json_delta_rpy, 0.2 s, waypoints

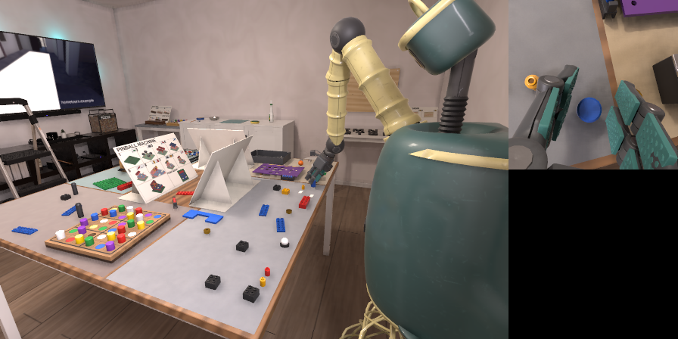R 536 -539 49, 49 -17 -85, -32 -95 0, 42. Base. Camera 129 733 520, 49 -82 -30, -86 -51 -3

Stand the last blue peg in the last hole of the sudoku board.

{"arm": {"position": {"x": 0.4, "y": 1.1, "z": -2.4}, "rotation": {"roll": -0.1, "pitch": 0.0, "yaw": 0.0}}, "base": {"forward": 0.1, "left": 0.0, "turn_left": 0.0}}
